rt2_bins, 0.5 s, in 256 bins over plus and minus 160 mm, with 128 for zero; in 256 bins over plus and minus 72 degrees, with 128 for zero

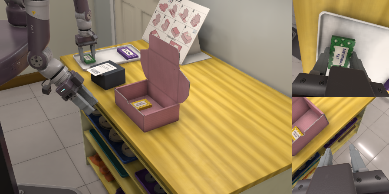R 365 -85 137, 65 2 -76, 3 -100 0, 44. L 176 543 25, 0 0 -100, 82 58 0, 50. Base. Camera 657 -1020 737, -10 86 -51, 99 11 -1

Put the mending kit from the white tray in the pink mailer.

0 128 128 128 128 128 128 135 156 91 185 120 130 101 124 128 128 128
